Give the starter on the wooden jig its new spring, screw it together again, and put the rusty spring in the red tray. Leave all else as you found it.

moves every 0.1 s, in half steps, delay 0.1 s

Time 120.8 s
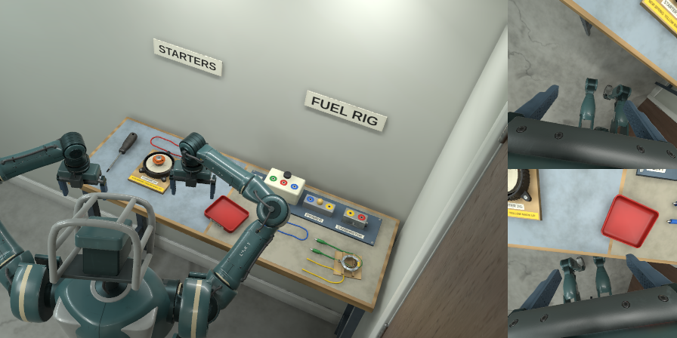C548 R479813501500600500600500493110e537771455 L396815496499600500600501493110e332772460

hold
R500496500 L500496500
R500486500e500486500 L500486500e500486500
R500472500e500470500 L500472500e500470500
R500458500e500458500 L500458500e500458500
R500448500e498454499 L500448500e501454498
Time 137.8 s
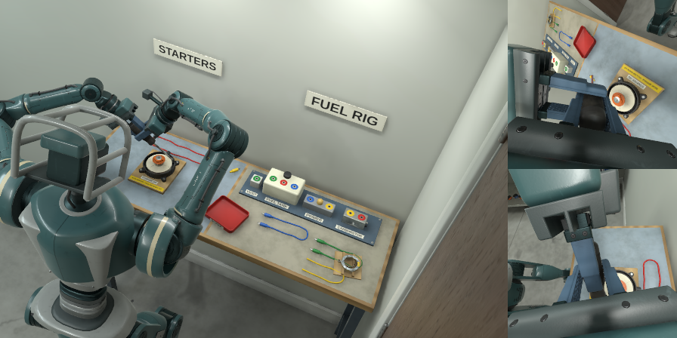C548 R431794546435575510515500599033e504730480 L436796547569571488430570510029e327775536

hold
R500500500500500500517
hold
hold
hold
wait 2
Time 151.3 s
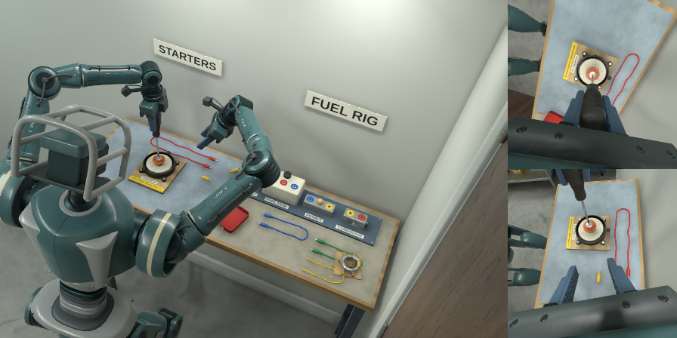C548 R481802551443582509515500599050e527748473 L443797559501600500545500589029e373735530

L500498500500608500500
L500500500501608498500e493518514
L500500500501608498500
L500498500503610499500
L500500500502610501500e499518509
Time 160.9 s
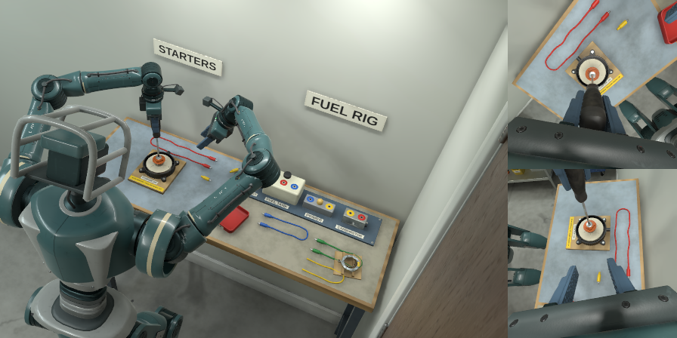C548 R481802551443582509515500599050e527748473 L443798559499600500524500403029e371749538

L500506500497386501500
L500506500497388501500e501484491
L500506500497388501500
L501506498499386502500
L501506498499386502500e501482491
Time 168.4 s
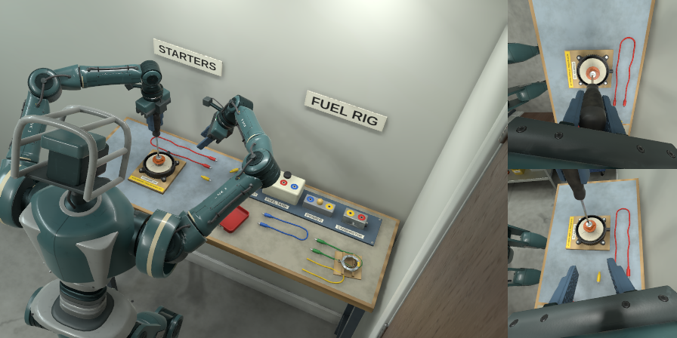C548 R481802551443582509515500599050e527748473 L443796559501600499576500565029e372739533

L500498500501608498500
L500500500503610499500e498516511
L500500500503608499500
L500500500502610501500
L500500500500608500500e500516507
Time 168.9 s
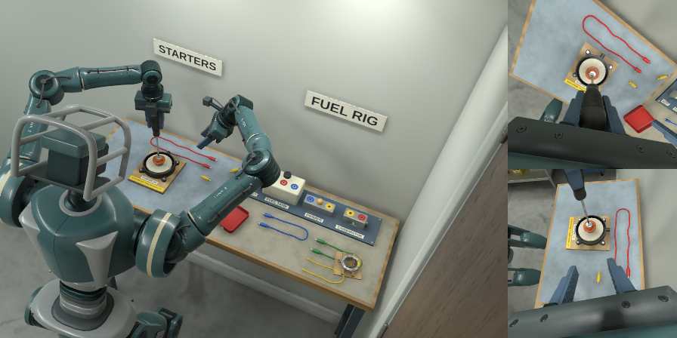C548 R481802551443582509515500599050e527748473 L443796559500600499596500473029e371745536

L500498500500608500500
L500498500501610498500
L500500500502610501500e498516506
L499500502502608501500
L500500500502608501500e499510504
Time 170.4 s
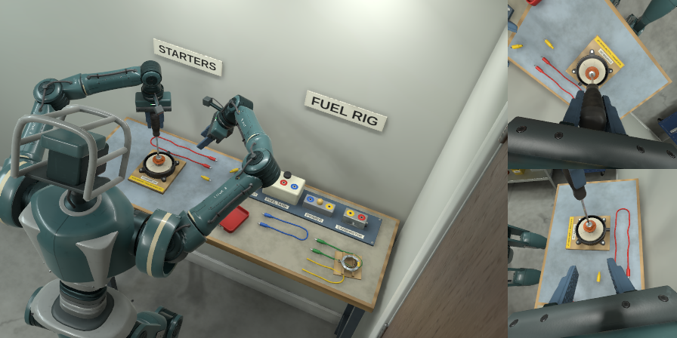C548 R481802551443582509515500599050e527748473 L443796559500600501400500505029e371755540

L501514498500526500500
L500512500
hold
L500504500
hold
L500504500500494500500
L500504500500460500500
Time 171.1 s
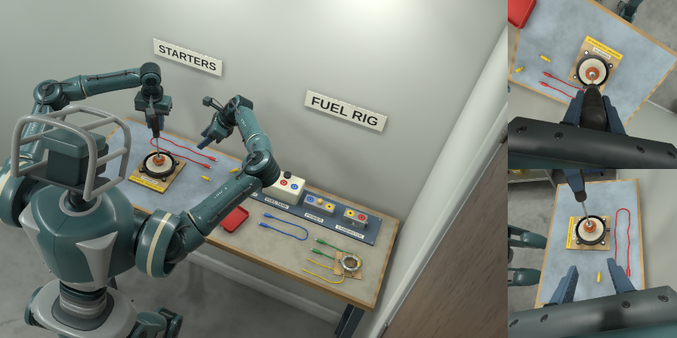C548 R481802551443582509515500599050e527748473 L443798559500600501401500517029e371756541

L500504500500422500500e502490497
L502504501497402501500
L502504501497398501500
L500504500498398499500e502486497
L500504500500398500500
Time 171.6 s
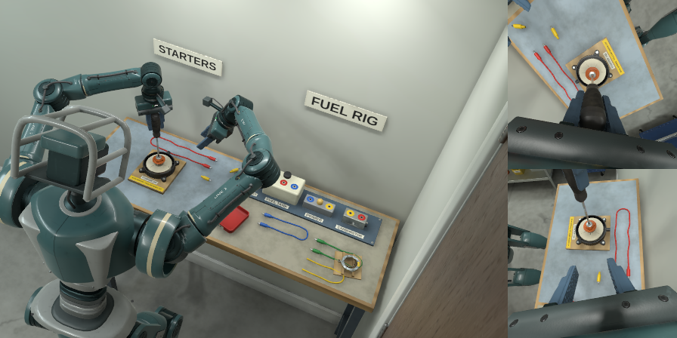C548 R481802551443582509515500599050e527748473 L443798559499600501415500448029e371753540

L500506500500398500500
L500506500499398502500
L500506500497398501500e501488496
L500506500498398499500
L500506500498398499500
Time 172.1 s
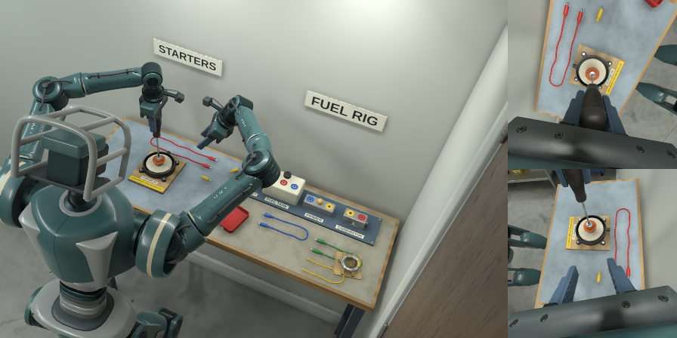C548 R481802551443582509515500599050e527748473 L443798559499600500488500401029e371750539

L500506500497398501500e502488494
L500506500497398501500
L500506500499400502500
L500506500499398502500e502486494
L500506500497398501500
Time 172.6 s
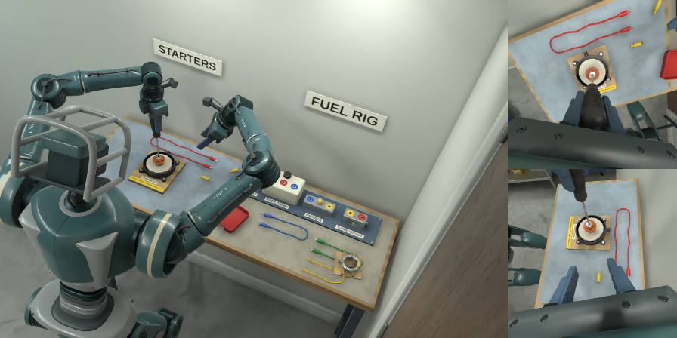C548 R481802551443582509515500599050e527748473 L443798559499600500570500429029e371747537

L500506500497398501500
L500506500497404501500e500486493
L500506500499440502500
L500506500500474500500
hold
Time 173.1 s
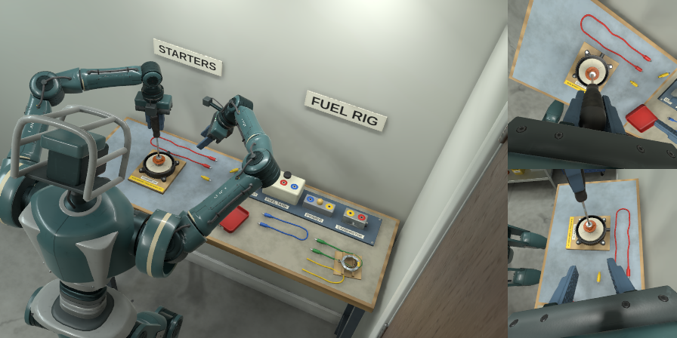C548 R481802551443582509515500599050e527748473 L443798559500600499600500492029e371744536

hold
L500488500
R499502502498500499490 L494468501
R489506502500498493500 L470456502
R474512502501494484500 L440462503500498500500
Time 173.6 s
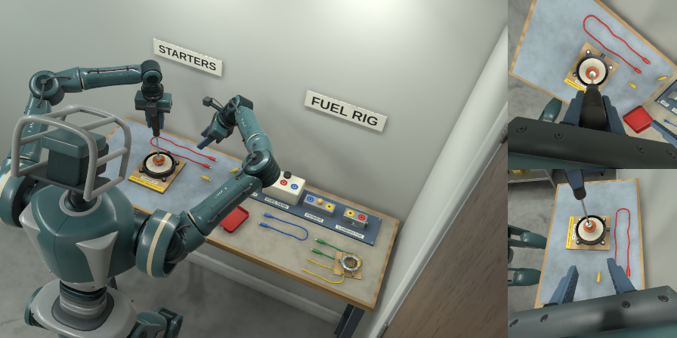C548 R481802551443582509515500599050e527748473 L443795559500600499600500493029e371743535

R448522506502490472500 L410470505500494500500e420484495
R426530511499488461500e433470547 L395478507500492500500e406488490
R409536514501486455500e415474559 L386482506499492502500e397494485
R405536513499486454500 L386486506497492501500e401504482
R405538513498484456500 L389486505500490500500e405508477
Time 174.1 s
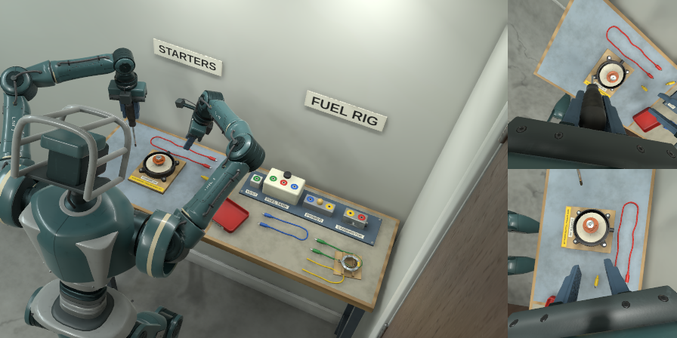C548 R467809553467594505506497600040e513742483 L420787561500600499600500498029e350740533

R405540513497484457500 L387486507500490500500e408512472
R417546512498488467500 L393486506500492500500e418514472
R437548508497492479500 L405486506499492502500e430514472
R468538505499496490500 L432490505499494502500
R490526501 L457492503499496502500
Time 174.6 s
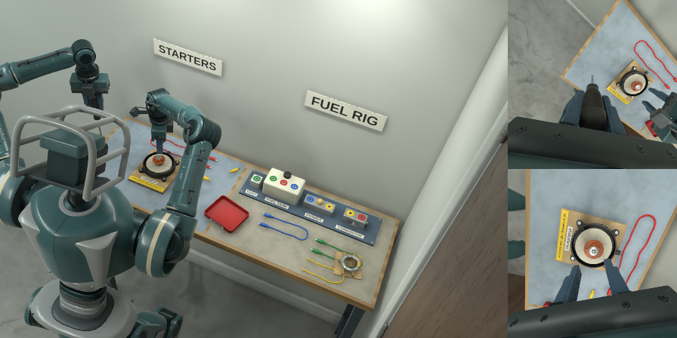C548 R444821557500600499493501600040e483743498 L390783563501600499600500507029e325744526

R500512500 L480496501
hold
hold
hold
R500500500
R500504500
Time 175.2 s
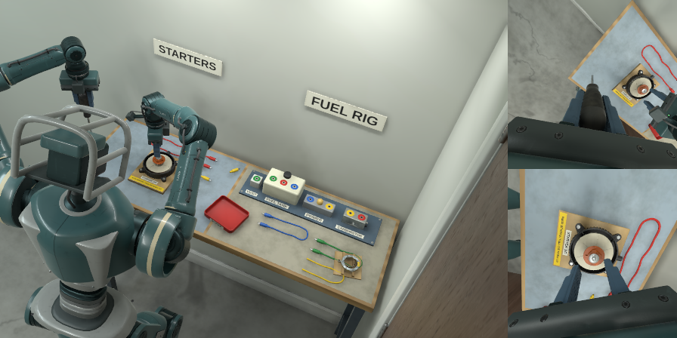C548 R444823557500600500493500600040e483743498 L386783563500600498600500508029e323744525

R501522503498502499500e506522509
R501542506498504499500e509538516
R502550504
R502542501
R500528500
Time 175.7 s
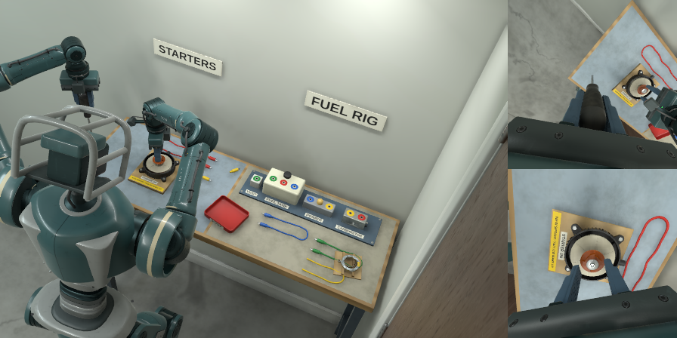C548 R444831558500600499495501600040e484749500 L386783563500600498600500508029e323744525

R500518500
R500508500
R500504500
hold
R500500500500500500494
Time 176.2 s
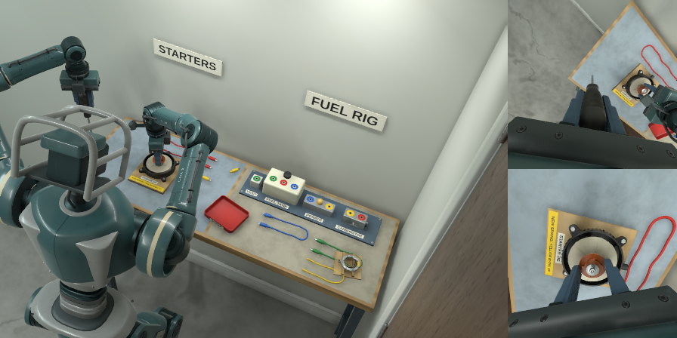C548 R444835558501600500495501600040e484751501 L386783563500600498600500508029e324744525

hold
R500500500500500500494
hold
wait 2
R500496500500500500494
R500490500
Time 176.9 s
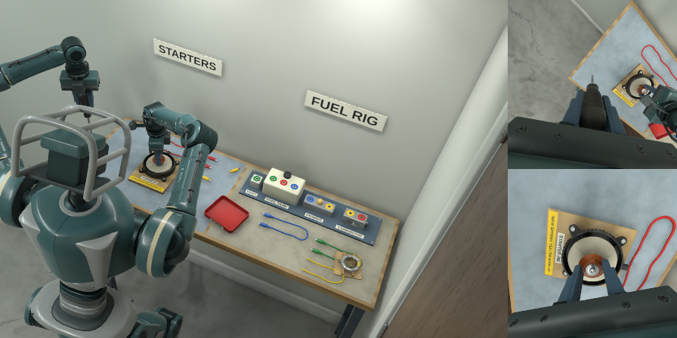C548 R444835558501600499495501600032e484751501 L386783563500600498600500508029e324744525

R500488500
R500488500
R500488500
R500486500
R500482500
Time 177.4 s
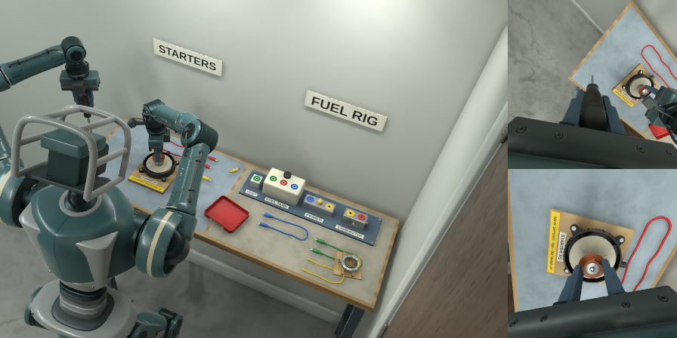C548 R444831558501600500495501600032e484750501 L386783563500600498600500508029e323744525

R504476498
R522468488
R547466476
R572488464501502503500
R589518453e588490465
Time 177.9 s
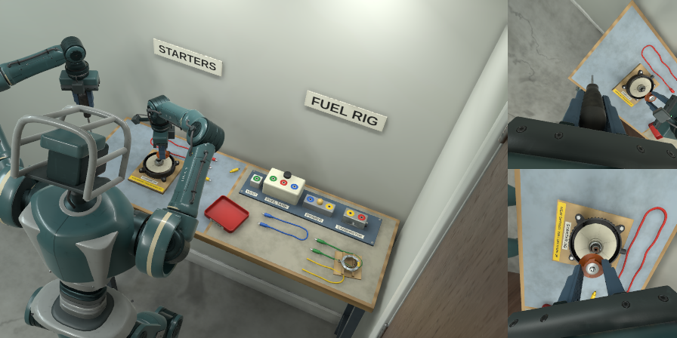C548 R452825553500600500496500600032e492743495 L386783563500600498600500508029e323744525

R591546450e593514468
R583562454e590536473
R564574466e568548485
R544576477e548556496
R522560488e528546502
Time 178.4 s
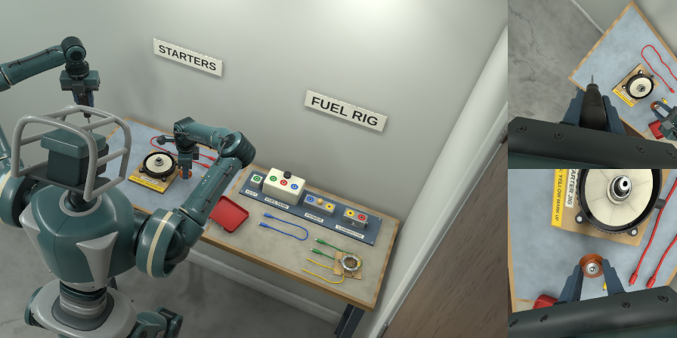C548 R470839543499600500496500600032e510749490 L387783563500600498600500508029e323744525

R507540497
R500522500
R500512500
R500508500
R500508500
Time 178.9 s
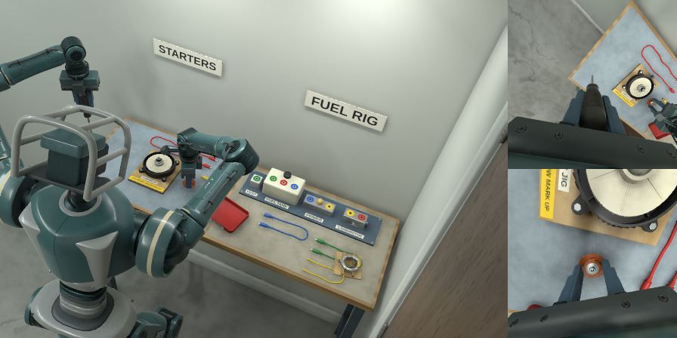C548 R472847542499600500496500600032e513757491 L386783563500600498600500508029e323744525

R500506500
R500504500500498500510
hold
R500502500500500500500
hold
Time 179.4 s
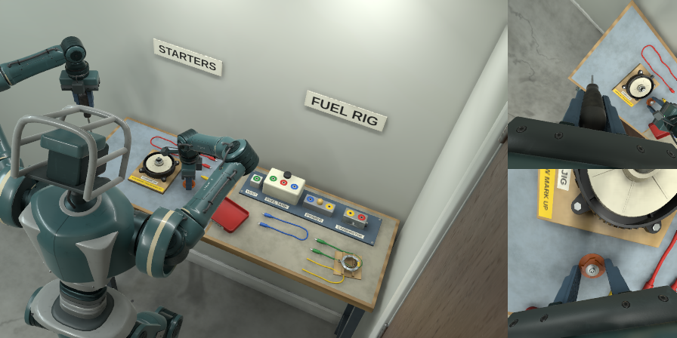C548 R472848542499600500495500600042e513757491 L386783563500600498600500508029e323744525

hold
hold
R500478500
R496454502500496500507
R479432510500480500500
R458424520500458500500
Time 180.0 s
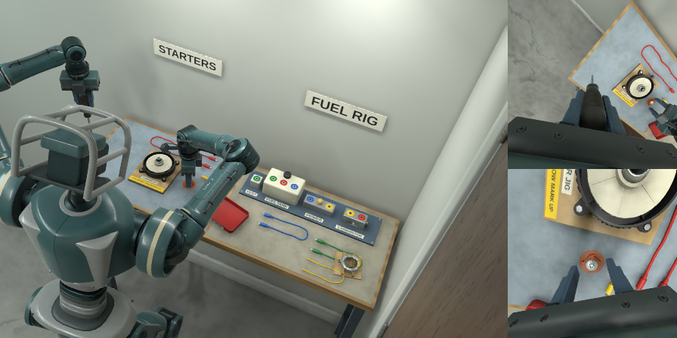C548 R471842543500600500493500600049e513755490 L386783563500600498600500508029e324744525

R439428534500430500500
R425436541501408498500
R416450543501398498500
R415460545500398500500
R427484538500416500500
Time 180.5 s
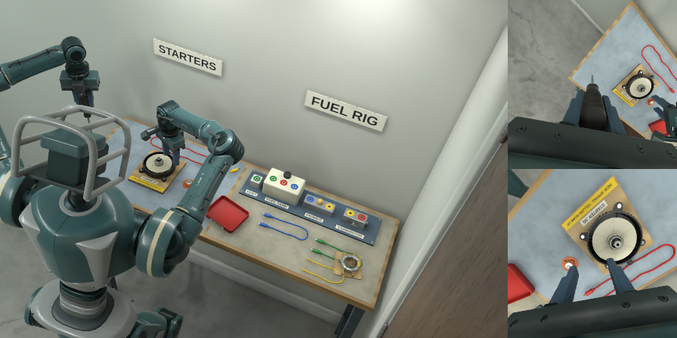C548 R451825553500600500423500563049e499754498 L386783563500600499600500508029e324744525

R442504529502440501500
R467518517502468501500
R488518507
hold
R501504498500500500500
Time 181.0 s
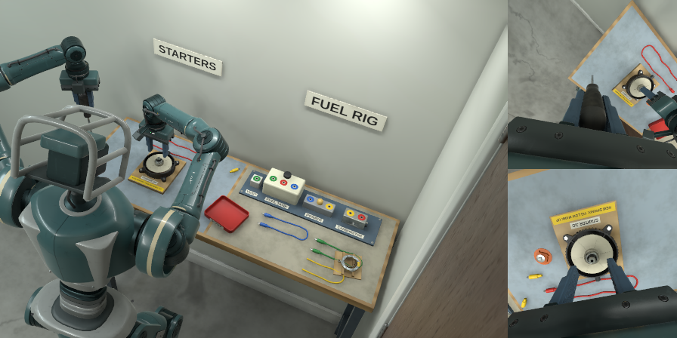C548 R444827558499600500408499539049e492758502 L386783563500600498600500508029e324744525

hold
hold
R500508500
R502516501
R502528501501500498500
R501538503
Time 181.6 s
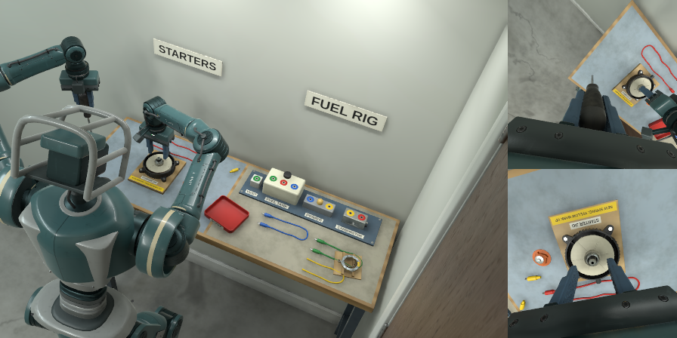C548 R444829558500600500408500539049e492759502 L386783563500600498600500508029e323744525

R499542502
R500538500
R500528500
R500518500
R500508500
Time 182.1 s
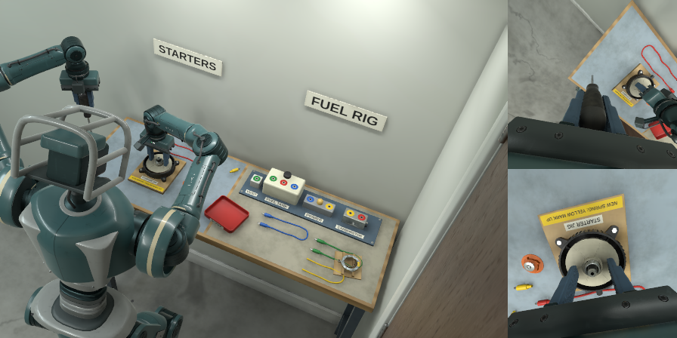C548 R444839558500600500408500539049e492764503 L386783563500600498600500508029e323744525

hold
hold
R501500498500500500460
R500500500500500500460
R500500500500500500460
R500500500500500500464
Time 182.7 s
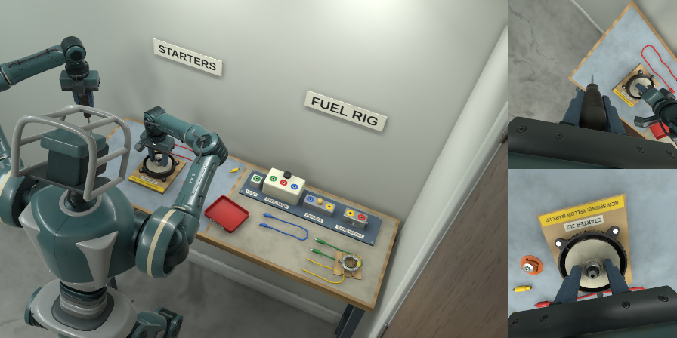C548 R444839558500600501408500539033e492764503 L386783563500600498600500508029e323744525

hold
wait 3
R500490500
R500478500
R500462500
R500454500
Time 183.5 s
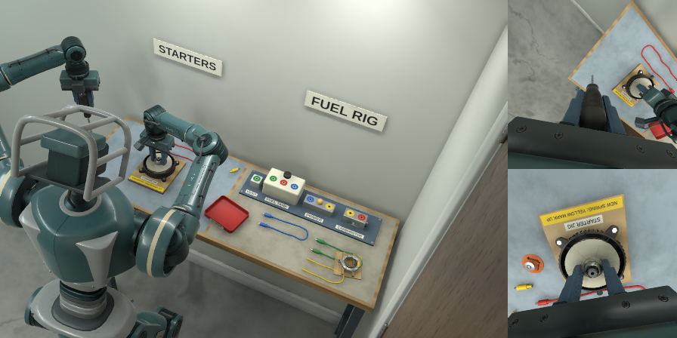C548 R444837558500600501408500539033e492763503 L386783563500600498600500508029e324744525

R500448500
R502448497
R514450476e522462481
R530456451e546456471
R546474427e569458457
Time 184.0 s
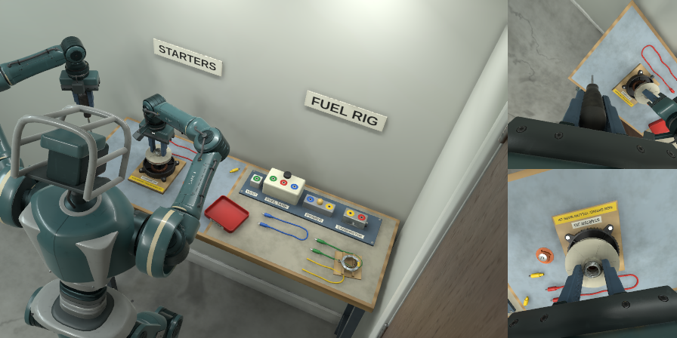C548 R445825556500600501408500539033e494756501 L386783563500600498600500508029e323744525

R553496413497500501500
R556516408
R556526408
R554538411
R552548414
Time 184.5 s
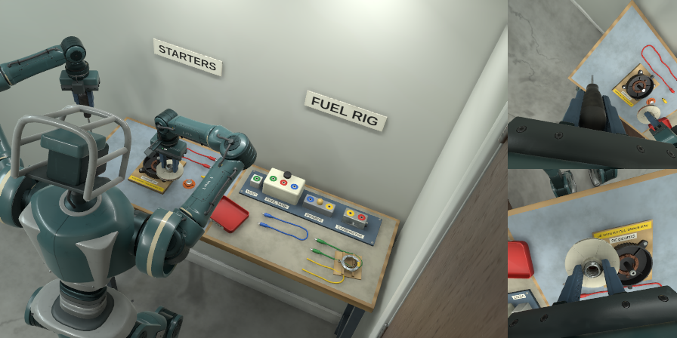C548 R459825532500600500408500539033e517750485 L386783563500600498600500508029e323744525

R541558431
R530566451497500501500
R515558474
R506544492
R500528500
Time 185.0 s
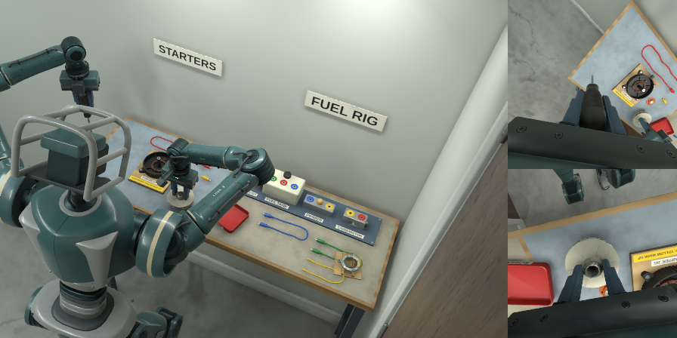C548 R467839519500600499408500539033e524755480 L386783563500600498600500508029e323744525

R499516502
R500508500
R500502500500500500517
hold
hold
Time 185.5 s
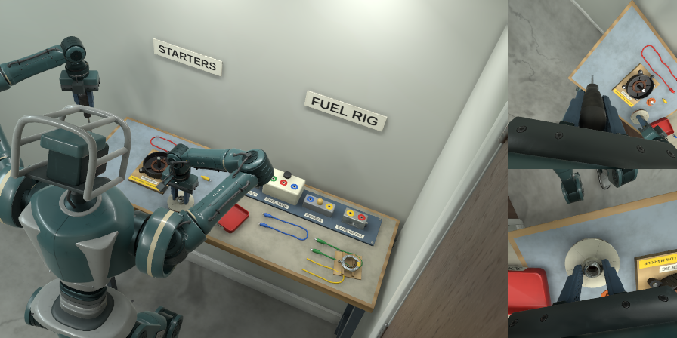C548 R467843519500600499408500539041e524757482 L386783563500600498600500508029e323744525

hold
hold
hold
R500476500
R498452506500500500518e502472487
R482440531e481468504
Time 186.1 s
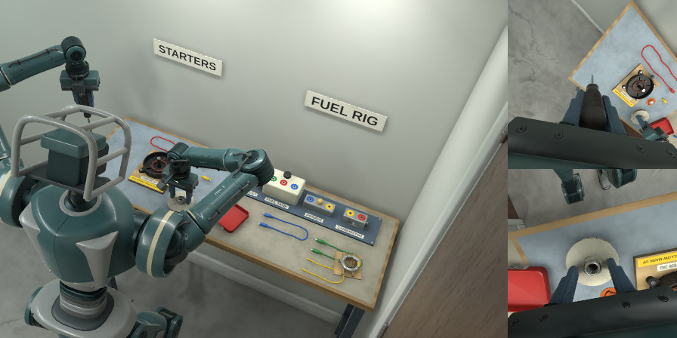C548 R467838519500600499408500539056e524754480 L386783563500600498600500508029e324744525

R462444561
R447456587500500500500
R439468603
R434480607503500499500
R432488609
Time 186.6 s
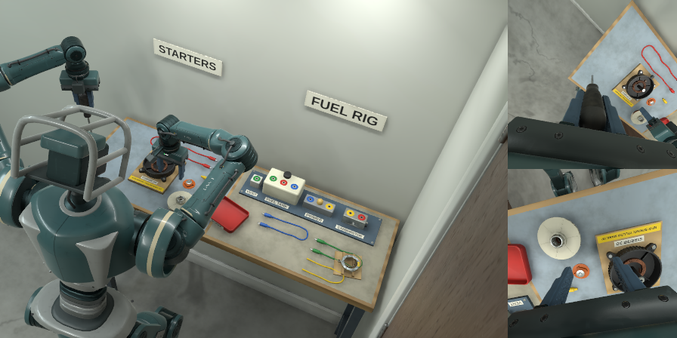C548 R454828541500600499408500539068e508753493 L386783563500600499600500508029e324744525

R439504599
R451518581
R472524546
R491520518
R501512503
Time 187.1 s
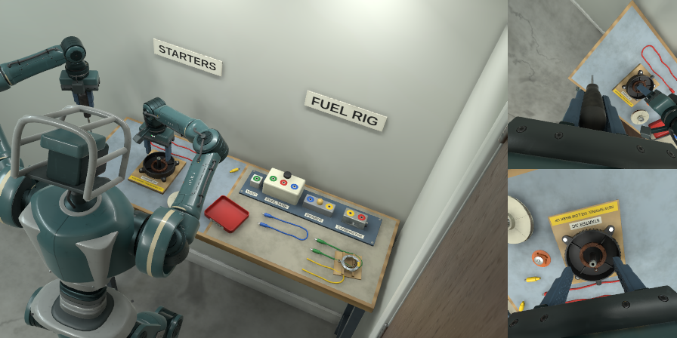C548 R444831558500600500408500539068e492760502 L386783563500600498600500508029e324744525

R503506499
hold
hold
R500512500
R499524502500502500500
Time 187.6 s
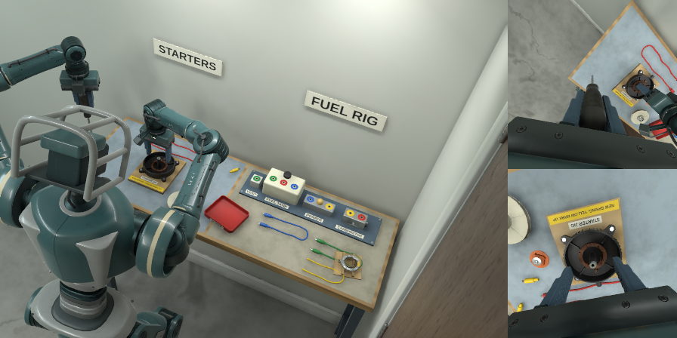C548 R444832558500600500408500539068e492761502 L386783563500600498600500508029e324744525

R500542500
R500552500
R500550500
R500538500
R500520500
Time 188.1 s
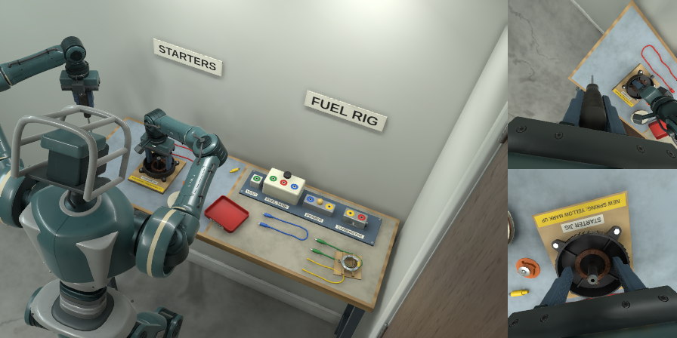C548 R444844558500600500408500540068e491767504 L386783563500600498600500508029e324744525

hold
hold
R500500500500500500494
hold
hold
R500500500500500500494
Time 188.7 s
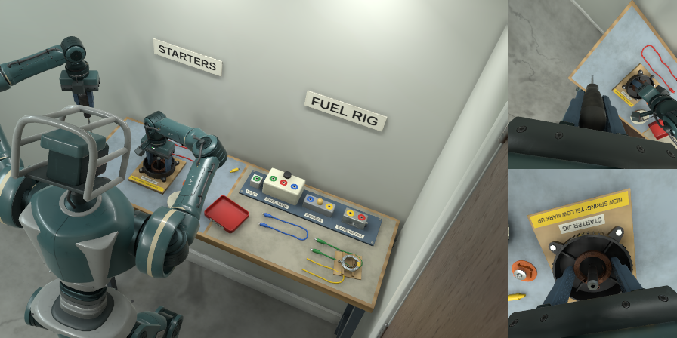C548 R444845558500600500408500540062e491767504 L386783563500600498600500508029e324744525

hold
R500500500500500500494
hold
R500500500500500500494
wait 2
R500490500
R500478500
R500462500
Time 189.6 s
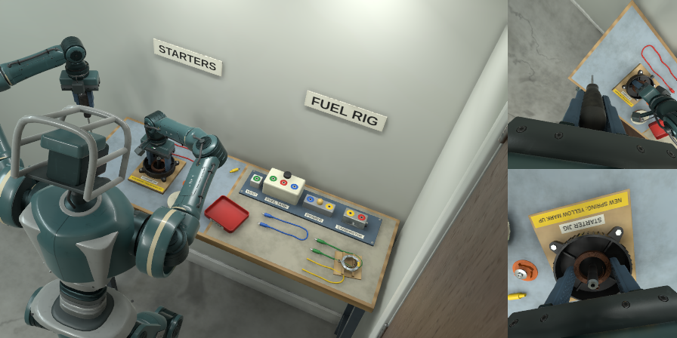C548 R444843558500600500408500540059e491766504 L386783563500600498600500508029e324744525

R500454500
R500448500
R505450496
R527454482500502500500
R553460461500504500500e557458468
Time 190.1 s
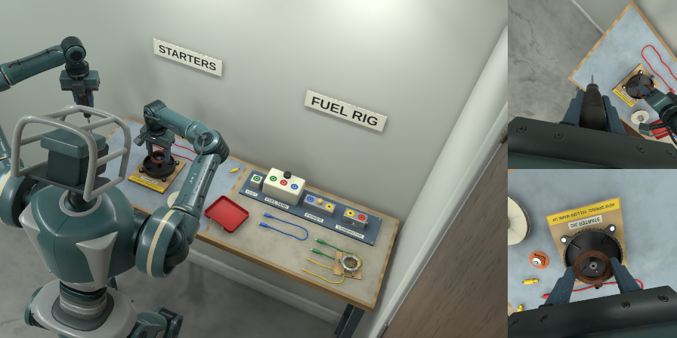C548 R446830556500600500409500540059e495760501 L386783563500600498600500508029e324744525

R576470443500506500500
R590484433499508502500
R595494429499512502500
R596498427498512499500
R598502426498512499500
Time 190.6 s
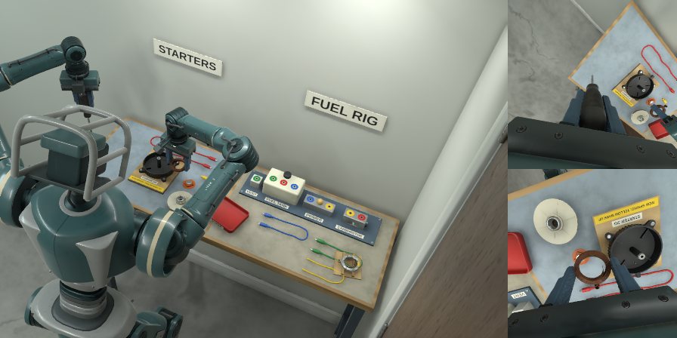C548 R468826539500600501412499548059e518752485 L386783563500600498600500508029e323744525

R596506427498512499500
R596512427498514499500e572500413
R595514429498512499500e564506411
R595518429498512499500e563516405
R593526429498510499500e556526405
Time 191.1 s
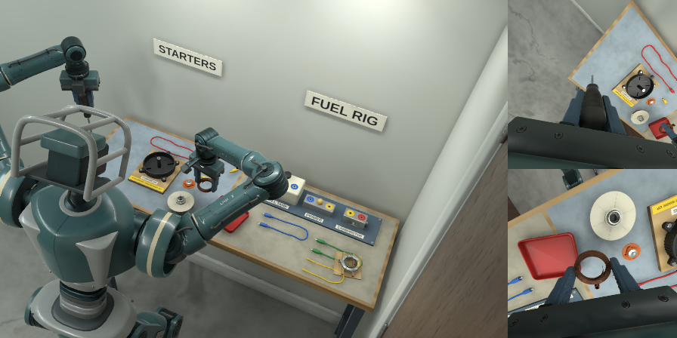C548 R493829520500600500418500557059e536754462 L386783563500600498600500508029e323744525

R583540437500508500500e548542414
R565550449e537556433
R538548472498502499500
R514538490
R502520501
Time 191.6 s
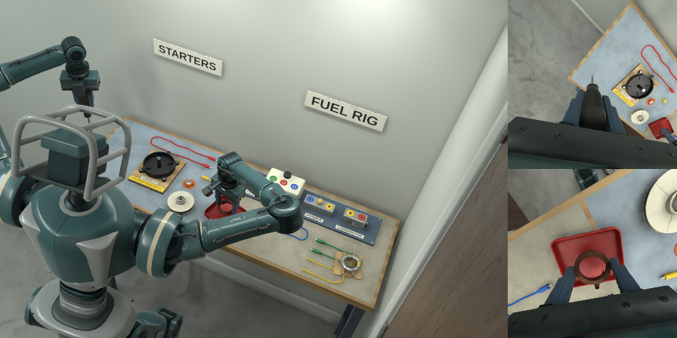C548 R507840509500600500420500560059e544763448 L387783563500600499600500508029e323744525

R499506502
R500500500
hold
hold
R501508498
R502516497
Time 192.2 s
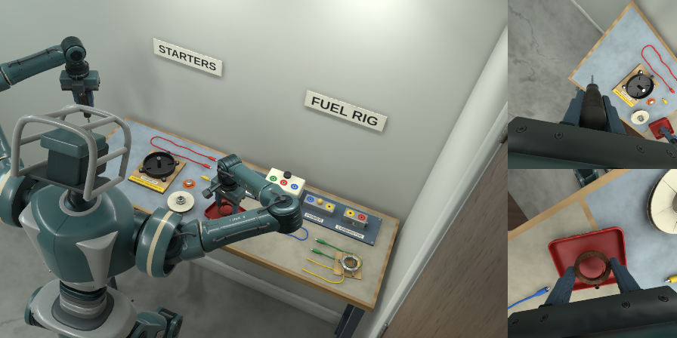C548 R506841509500600500420500560059e544764448 L386783563500600498600500508029e323744525

R502526497
R500528500e504524501
R499524502e503524502
R500516500
hold
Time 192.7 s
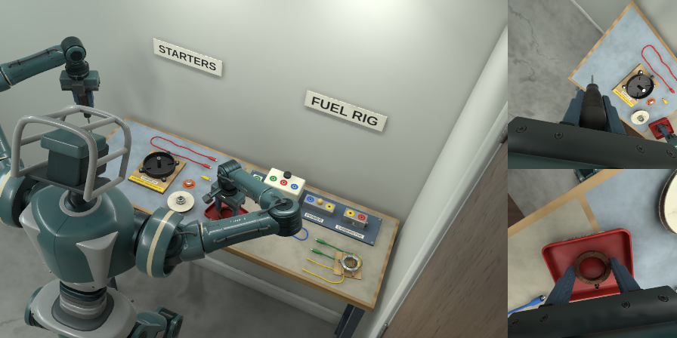C548 R507847509500600500420500561059e545768449 L386783563500600498600500508029e324745525

R500502500500500500510
R500500500500500500505
hold
hold
hold
